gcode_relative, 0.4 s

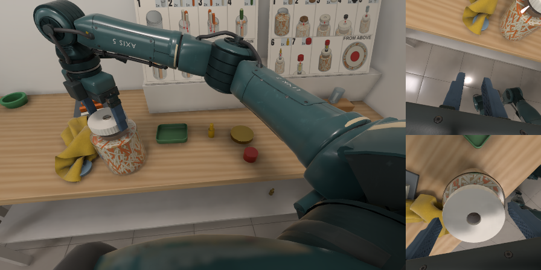R 531 -13 179, 0 2 -100, -88 -47 -1, 106. L 368 205 225, 40 -16 -90, -40 -92 -1, 28. Camera 99 -42 473, 61 -36 -71, -51 -86 0

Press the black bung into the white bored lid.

T1 G91 G1 X-0.3 Y0.3 Z22.6
T2 G91 G1 X0.0 Y0.1 Z0.0
